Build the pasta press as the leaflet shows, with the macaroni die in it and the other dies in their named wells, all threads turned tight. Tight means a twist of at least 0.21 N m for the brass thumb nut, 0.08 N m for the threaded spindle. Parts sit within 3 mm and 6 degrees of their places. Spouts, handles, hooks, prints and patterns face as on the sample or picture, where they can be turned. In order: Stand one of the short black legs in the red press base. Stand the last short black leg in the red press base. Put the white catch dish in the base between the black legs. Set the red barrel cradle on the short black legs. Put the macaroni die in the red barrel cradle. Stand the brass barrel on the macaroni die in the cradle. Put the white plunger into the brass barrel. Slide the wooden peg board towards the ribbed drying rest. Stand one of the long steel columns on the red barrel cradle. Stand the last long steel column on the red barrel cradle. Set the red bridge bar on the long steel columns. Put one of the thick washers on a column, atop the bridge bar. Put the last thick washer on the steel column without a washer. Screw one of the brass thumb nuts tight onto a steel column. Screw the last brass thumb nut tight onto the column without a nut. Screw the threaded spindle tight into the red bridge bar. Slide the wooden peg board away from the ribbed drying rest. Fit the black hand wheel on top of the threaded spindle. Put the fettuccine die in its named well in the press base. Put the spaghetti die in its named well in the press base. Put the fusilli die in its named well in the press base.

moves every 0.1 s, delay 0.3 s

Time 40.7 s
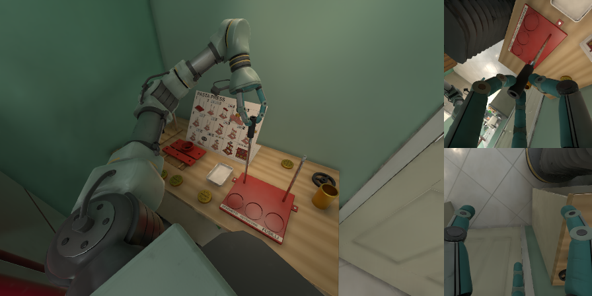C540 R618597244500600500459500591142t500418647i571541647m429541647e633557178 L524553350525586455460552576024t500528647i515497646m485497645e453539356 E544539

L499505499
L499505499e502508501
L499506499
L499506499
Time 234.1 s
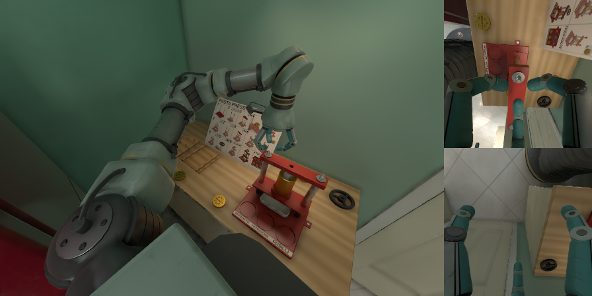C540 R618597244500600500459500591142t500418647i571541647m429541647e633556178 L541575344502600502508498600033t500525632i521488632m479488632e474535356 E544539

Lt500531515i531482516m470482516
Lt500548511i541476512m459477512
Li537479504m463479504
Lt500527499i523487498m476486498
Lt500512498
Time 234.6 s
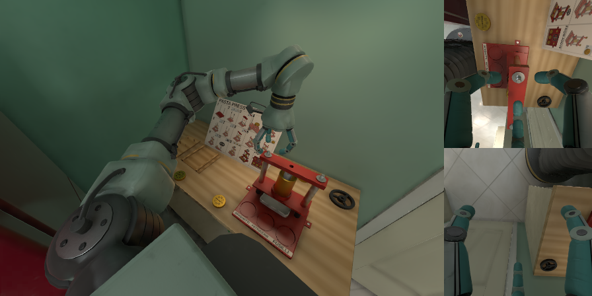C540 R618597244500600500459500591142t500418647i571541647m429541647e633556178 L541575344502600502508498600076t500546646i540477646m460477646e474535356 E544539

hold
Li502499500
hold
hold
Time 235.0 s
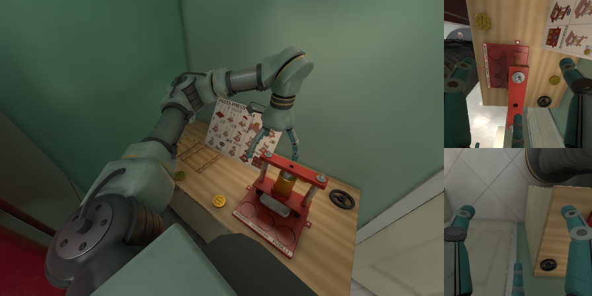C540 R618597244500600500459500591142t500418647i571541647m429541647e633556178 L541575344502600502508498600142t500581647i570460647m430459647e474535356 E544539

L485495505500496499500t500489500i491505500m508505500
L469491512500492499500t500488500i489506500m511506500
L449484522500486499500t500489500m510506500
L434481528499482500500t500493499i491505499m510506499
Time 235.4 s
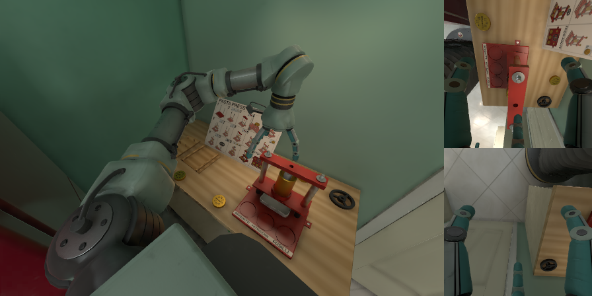C540 R618597244500600500459500591142t500418647i571541647m429541647e633556178 L541575344502600502508498600142t500582647i571459647m429459646e474535356 E544539

L425479532499480500500t500494500i490506500m510506500
L421480533499480500500t500495500i490506500m510506500
L420483534499480500500t500494500i490506500m511506500
L420487534499479500500t500493500i490506500m511506500
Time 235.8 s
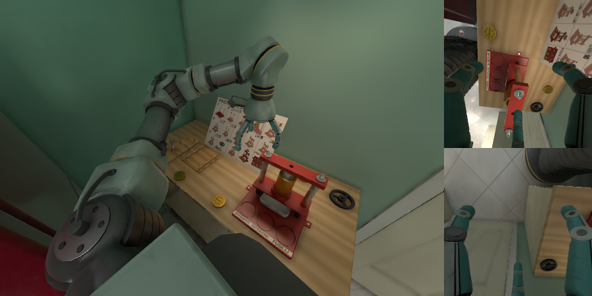C540 R618597244500600500459500591142t500418647i571541647m429541647e633556178 L526570351502600502493498600117t500567647i558467647m443467646e461534356 E544539

L419491534499477500500t500492500i490506500m511506500
L419494535500477501500t500492500i490506500m511506500
L418497535500477501500t500492500i490506500m510506500e446506476
L419500534500478501500t500491500i490506500m510506500e451505475
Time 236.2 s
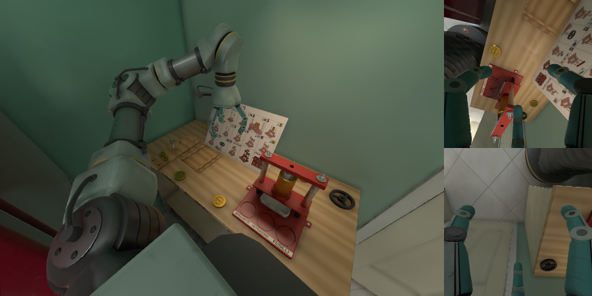C540 R618597244500600500459500591142t500418647i571541647m429541647e633556178 L501565362502600501470499596093t500560647i546474647m455474646e438533352 E544539

L420507534500478500500t500491500i489506500m509506500e456510476
L422517533499479500500t500489500i495502500m504503500
L428532531499477500500t500488500i495503500m504502500
L434546528499476501500t500488500m502501500
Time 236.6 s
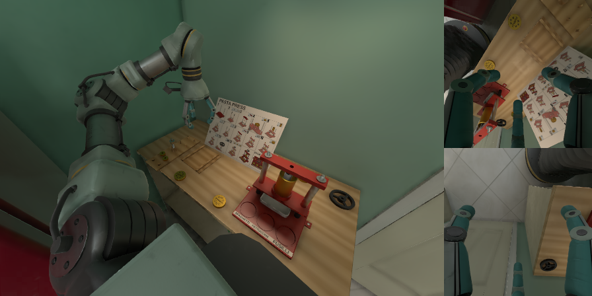C540 R618597244500600500459500591142t500418647i571541647m429541647e634557178 L475565373502600501447500585069t500550647i534480647m467481647e420535344 E544539

L442558524500475501500t500499499i496502499m504502499
L448565521500476501500t500496499i492505498m508505498
L452569519500477501500t500498500i499501500m501500500
L454571518500478501500t500493499i496502499m503502499
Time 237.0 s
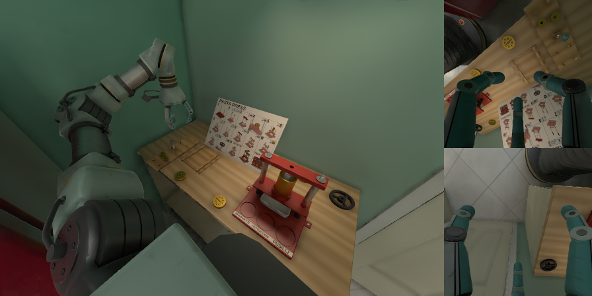C540 R618597244500600500459500591142t500418647i571541647m429541647e634557178 L453576384502600500428501569052t500536647i528484647m472484647e408543337 E544539

L455571518501478501500t500498500i504498501m496498501
L456571518501478500500t500498501
L457570517501479500500t500500501
L461568516501480500500
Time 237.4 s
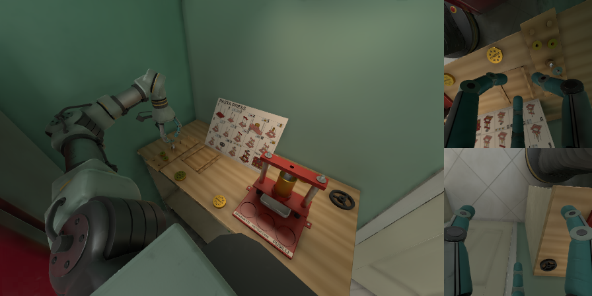C540 R618597244500600500459500591142t500418647i571541647m429541647e634557178 L438599391501600499413501549043t500532646i524486646m476486646e401552332 E544539

L472560511501486500500
L483549506
L493531502
L497515500
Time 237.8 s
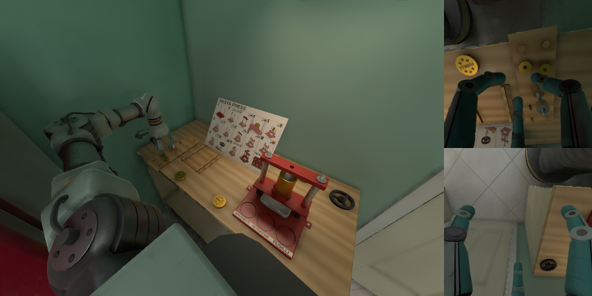C540 R618597244500600500459500591142t500418647i571541647m429541647e634557178 L425622396501600499404501528048t500532647i528484647m473484646e400555330 E544539

hold
hold
hold
hold
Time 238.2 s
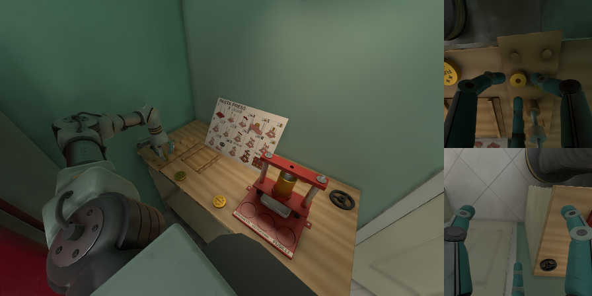C540 R618597244500600500459500591142t500418647i571541647m429541647e634557178 L422632397501600500403501523048t500532647i528484647m472484646e402554332 E544539

hold
hold
L501497498
L502497498
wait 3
L500505499t500499500i499500500
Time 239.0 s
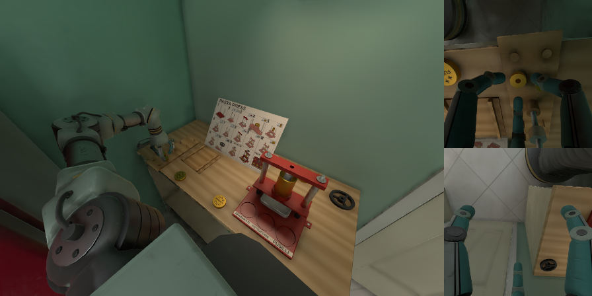C540 R618597244500600500459500591142t500418647i571541647m429541647e634557178 L422632398501600500403501523048t500532647i528484647m472484646e402555332 E544539

L500511499500500501500t500494498i494503498m506503498
L499516499t500498500i498501500m502501500
L499516499t500494498i492504498m508504498
L499511499t500501501i501499501m499499501
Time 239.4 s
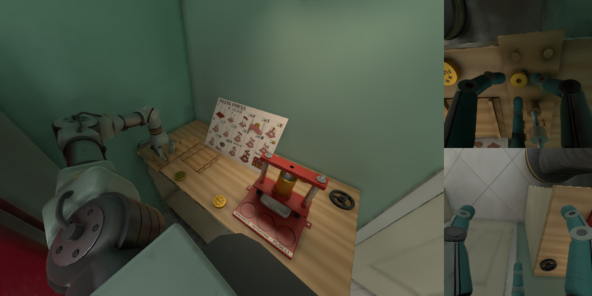C540 R618597244500600500459500591142t500418647i571541647m429541647e634557178 L422633397501600500403501523047t500531647i527484647m473484646e402554332 E544539

hold
Lt500503501
hold
hold
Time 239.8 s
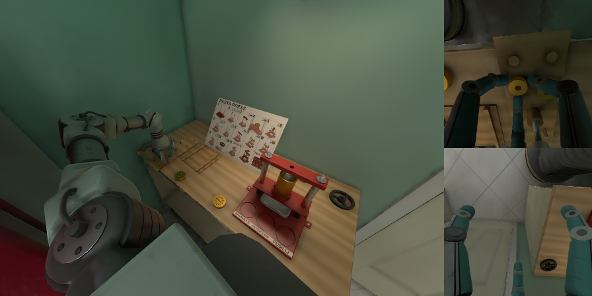C540 R618597244500600500459500591142t500418647i571541647m429541647e634557178 L422638398500600500403500523038t500527646i523487646m477487646e403554334 E544539

hold
Lt500491500i496503500m507504500
Lt500496500i498501500m502501500
Lt500495499i493504498m507504498
Lt500497500i497501500m502501500
Lt500495500i496502500m503502500
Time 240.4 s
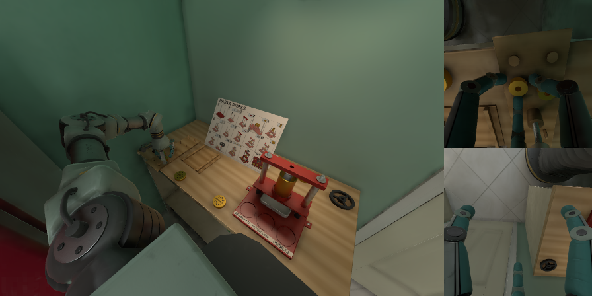C540 R618597244500600500459500591142t500418647i571541647m429541647e634557178 L422638398500600500403500523037t500526647i524486647m477487647e404554334 E544539

Li498502501m502501501
Lt500501500i497502500m503502500
Lt500494497i493504497m507504497
Lt500487494i485509492m515509492
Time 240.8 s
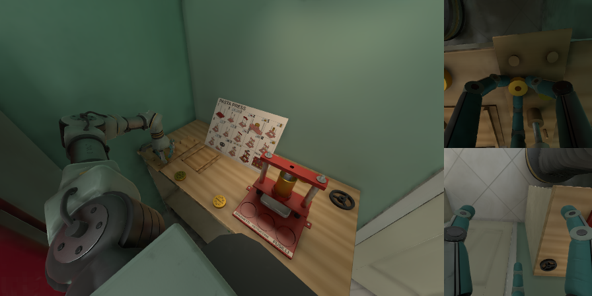C540 R618597244500600500459500591142t500418647i571541647m429541647e634557178 L422638398500600500403500523029t500521647i520488646m480488646e404554334 E544539

Lt500482491i480511488m520512488
L501490498t500483492i481511489
L502475497
L514461492i483512490
L533453484
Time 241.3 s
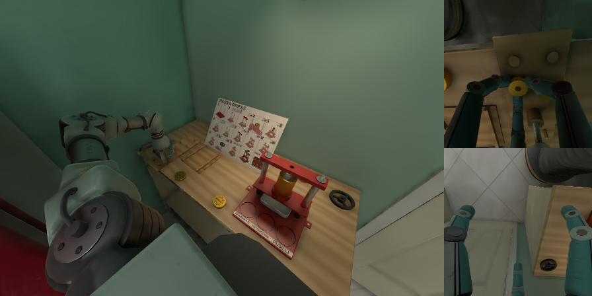C540 R618597244500600500459500591142t500418647i571541647m429541647e634557178 L422638398500600500403500523025t500520646i517489646m482489646e404554334 E544539

L552452476500499500500
L565454471
L571457467500498500500
L573459466
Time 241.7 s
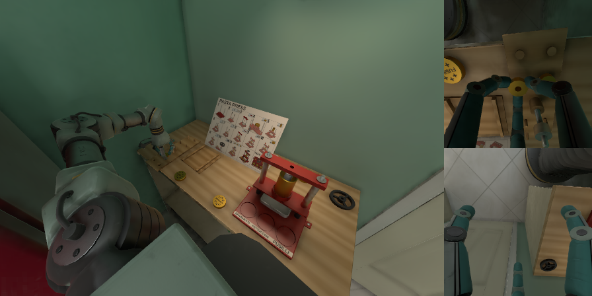C540 R618597244500600500459500591142t500418647i571541647m429541647e634557178 L426630396500600500403500523024t500520646i517489645m483489645e401554331 E544539

L573461465499498500500
L574461465
L574461465
L574461465500499499500
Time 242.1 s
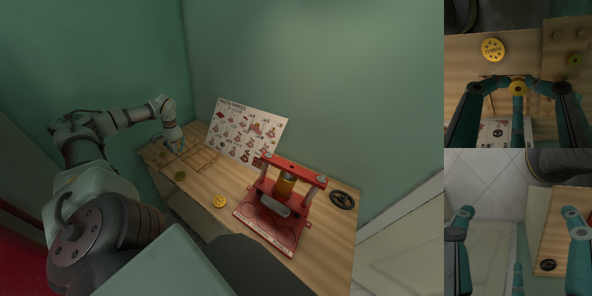C540 R618597244500600500459500591142t500418647i571541647m429541647e634557178 L447616387500600500402500522024t500520646i517489645m483489645e402553332 E544539

L574461465m517512490
L574461465500498499500
L574461465e554472527
L574462465e559470525
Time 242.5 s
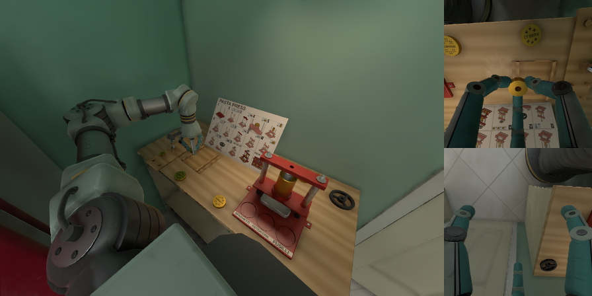C540 R618597244500600500459500591142t500418647i571541647m429541647e634557178 L471604376500600500402500521024t500520646i517489645m483489645e410548340 E544539

L574462465499499500500
L574461465
L574461465500498500500
L573462465
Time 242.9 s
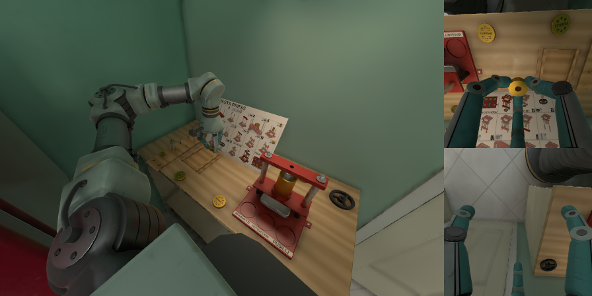C540 R618597244500600500459500591142t500418647i571541647m429541647e634557178 L494592366500600500402500519024t500520646i517489645m483490645e426539348 E544539

L573462465
L572462466500499499500i483513490m517513489
L563473470500499499500
L546492478
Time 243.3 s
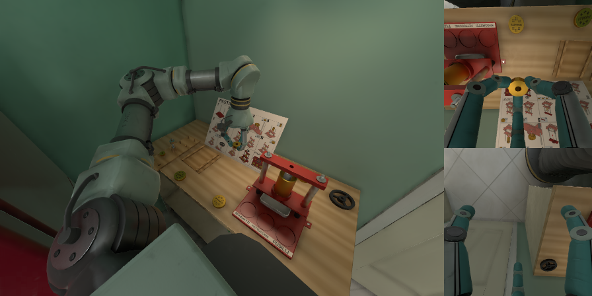C540 R618597244500600500459500591142t500418647i571541647m429541647e633557178 L518580355499600500402499517024t500520646i517489645m483490645e448530353 E544539

L527505486
hold
L503504498
hold
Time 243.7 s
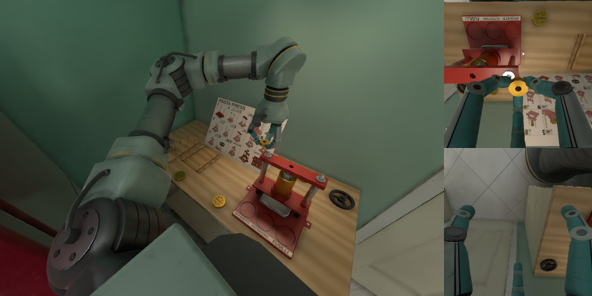C540 R618597244500600500459500591142t500418647i571541647m429541647e633557178 L538571346500600500401500516024t500520646i517490645m483490645e469523353 E544539

L499500499
hold
hold
hold
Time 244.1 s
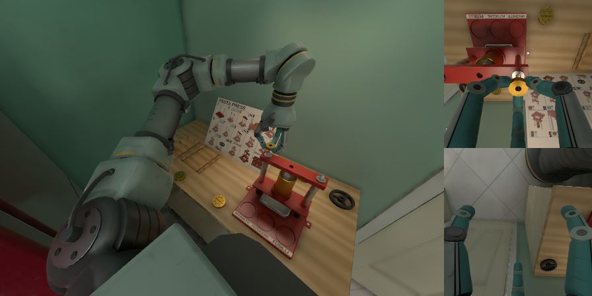C540 R618597244500600500459500591142t500418647i571541647m429541647e633557178 L542574344500600500401500516024t500520646i517490645m483490645e472524353 E544539

hold
L497499500
hold
hold
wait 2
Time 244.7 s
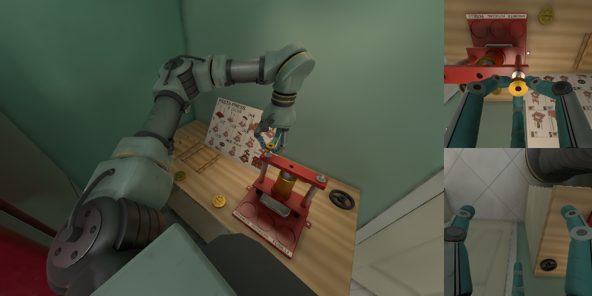C540 R618597244500600500459500591142t500418647i571541647m429541647e633557178 L542574344500600500401500516024t500520646i517490645m483490645e472525353 E544539

L499499500
L499501500500500501500
L499504500500500502500
L500505500
L500506499
L499505499
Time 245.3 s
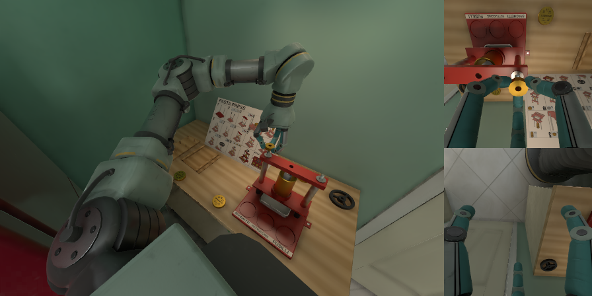C540 R618597244500600500459500591142t500418647i571541647m429541647e633557178 L541574345500600500401500516024t500520646i517490645m483490645e472525353 E544539

L499506499i484513490m516513490
L498505500
L499506500
L499505499
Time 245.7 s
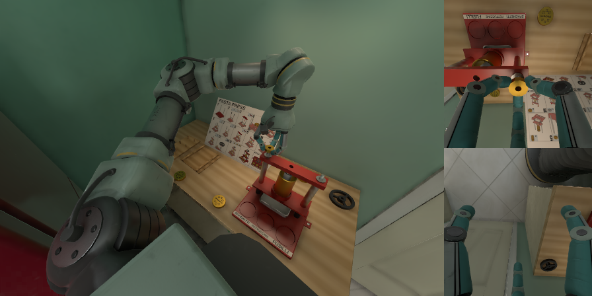C540 R618597244500600500459500591142t500418647i571541647m429541647e633557178 L541576344498600500401498516024t500520646i517490645m483490645e473525353 E544539

L499505499
L499504499
hold
L499499500
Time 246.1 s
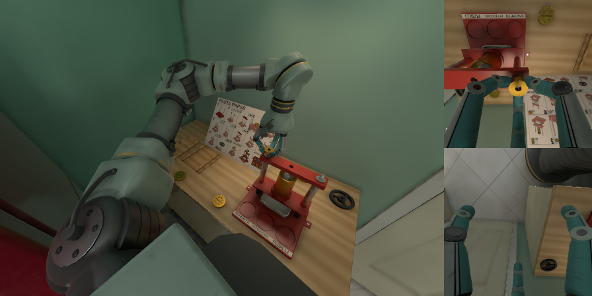C540 R618597244500600500459500591142t500418647i571541647m429541647e633557178 L541579345498600500401498516024t500520646i517490645m482490645e473527354 E544539

hold
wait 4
L498499500500513500500
L498499500500528500500
L498499500500546500500
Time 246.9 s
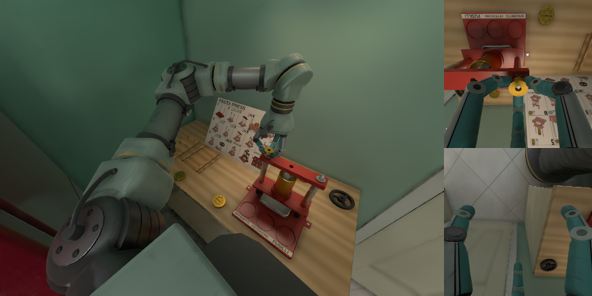C540 R618597244500600500459500591142t500418647i571541647m429541647e633557178 L542579345498600500401498516024t500520646i517490645m483490645e473527354 E544539

L499499499500559500500
L499499499500567500500
L499499499500571500500
L499499500500573500500
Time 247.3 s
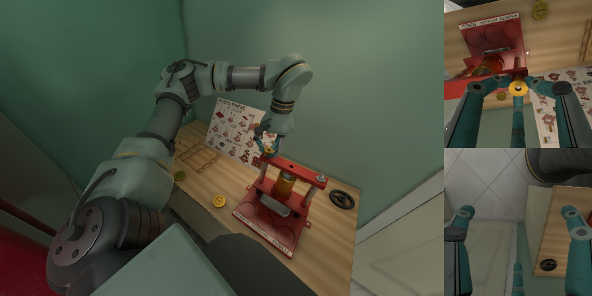C540 R618597244500600500459500591142t500418647i571541647m429541647e633557178 L541579345498600500408498539024t500520646i517490645m482490645e473526354 E544539

L498499500500573500500
L498499500500574500500i485514490m516514490
L498499500500573500500
L499499500500573500500
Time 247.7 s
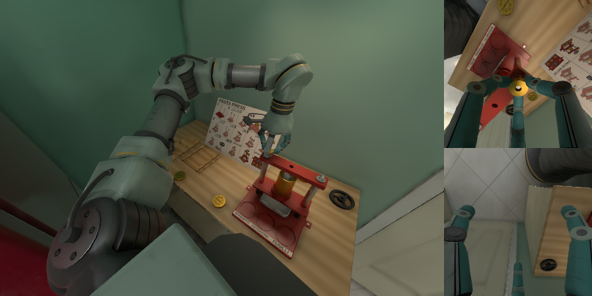C540 R618597244500600500459500591142t500418647i571541647m429541647e633557178 L542579344499600501459498591024t500520646i517490645m482490645e472524353 E544539

L499499500500573500500
L499499500500573500500
L499499500500574500500
L499499500500574500500
